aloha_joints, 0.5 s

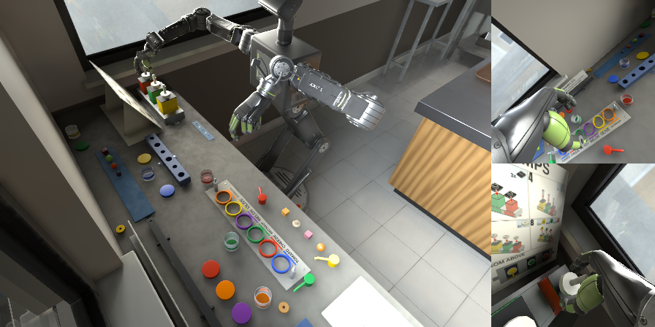R joints 111 74 -115 93 58 -80 82, 490 -535 144, -2 -2 -100, 50 -86 1, 58, tips 15 10 125, 23 84 125, 6 84 126, -10 40 65, -21 39 59. L joints 144 73 -109 113 93 -85 39, 422 331 346, 1 0 -100, -100 0 -1, 59, tips 15 -10 124, 24 -84 126, 7 -84 125, -10 -40 66, -21 -39 59. Torso joints 450. Base. Camera 814 931 962, -37 -57 -73, -84 54 1
[2.509, 1.269, -1.896, 1.974, 1.626, -1.492, 0.684, 0.62, 0.015, -0.010, 0.124, 0.024, -0.084, 0.126, 0.007, -0.084, 0.125, -0.010, -0.040, 0.066, -0.021, -0.039, 0.059, 1.944, 1.289, -1.998, 1.625, 1.016, -1.399, 1.430, 0.61, 0.015, 0.010, 0.125, 0.023, 0.084, 0.125, 0.006, 0.084, 0.126, -0.010, 0.040, 0.065, -0.021, 0.039, 0.059, 0.450, 0.000, 0.000, 0.000]

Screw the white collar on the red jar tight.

[2.508, 1.267, -1.897, 1.972, 1.625, -1.490, 0.683, 0.61, 0.015, -0.010, 0.124, 0.024, -0.085, 0.126, 0.007, -0.084, 0.125, -0.010, -0.040, 0.066, -0.022, -0.039, 0.059, 1.923, 1.468, -1.918, 1.597, 1.301, -0.994, 0.490, 0.61, 0.015, 0.010, 0.125, 0.023, 0.084, 0.125, 0.006, 0.084, 0.125, -0.010, 0.040, 0.066, -0.021, 0.039, 0.060, 0.450, 0.000, 0.000, 0.000]
